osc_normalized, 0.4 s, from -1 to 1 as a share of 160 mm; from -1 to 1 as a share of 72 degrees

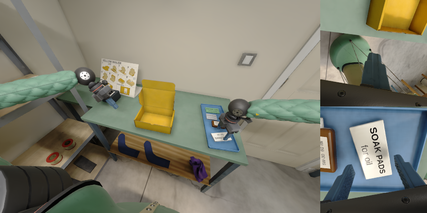R 616 -224 893, 0 0 -100, -92 -39 0, 68. L 507 413 1035, 4 -54 -84, 5 -84 54, 0. Base. Head 17 41. Camera 139 28 1449, 71 22 -66, 29 -96 0

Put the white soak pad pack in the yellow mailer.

[-0.003, 0.002, -0.178, 0.000, 0.000, 0.000, -0.24, 0.004, -0.001, -0.002, 0.000, 0.000, 0.000, 0.99, 0.000, 0.000, 0.000, 0.000, 0.000]
